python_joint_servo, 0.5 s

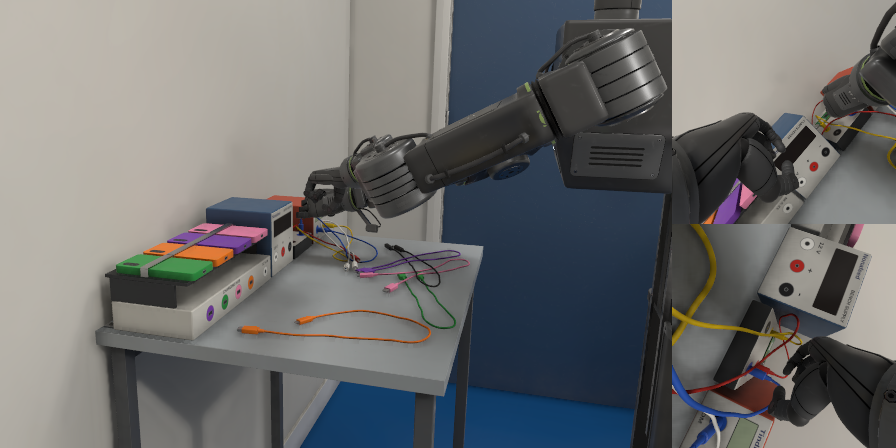R joints 33 47 -52 84 -21 -32 12, 651 -354 905, 65 -64 -40, 71 70 3, 9, tips 15 24 90, 15 55 92, 6 37 62, -8 34 55, -18 33 49. L joints 62 -1 -84 80 2 -65 75, 571 -173 968, 40 -14 -91, -86 29 -42, 6, tips 14 -26 90, 15 -52 91, 5 -36 62, -8 -34 56, -18 -33 50. Torso joints 783. Base. Camera 176 1079 1255, 26 -93 -24, -96 -27 1
right.servo_j([0.577, 0.828, -0.913, 1.464, -0.368, -0.565, 0.208])
right.gripper.move(0.009)
right.move_thumb(0.015, 0.024, 0.090)
right.move_index(0.015, 0.055, 0.092)
right.move_middle(0.006, 0.037, 0.062)
right.move_ring(-0.008, 0.034, 0.055)
right.move_little(-0.018, 0.033, 0.049)
left.servo_j([1.075, -0.023, -1.474, 1.393, 0.043, -1.129, 1.308])
left.gripper.move(0.006)
left.move_thumb(0.014, -0.026, 0.090)
left.move_index(0.015, -0.052, 0.091)
left.move_middle(0.005, -0.036, 0.062)
left.move_ring(-0.008, -0.034, 0.056)
left.move_little(-0.018, -0.033, 0.050)
torso.move(0.783)
base.move(0.000, 0.000, 0.000)

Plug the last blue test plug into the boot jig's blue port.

right.servo_j([0.827, 1.057, -1.143, 1.475, 0.708, -0.528, -0.089])
right.gripper.move(0.010)
right.move_thumb(0.015, 0.024, 0.091)
left.move_middle(0.005, -0.036, 0.063)
left.move_ring(-0.008, -0.035, 0.056)
left.move_little(-0.017, -0.033, 0.051)
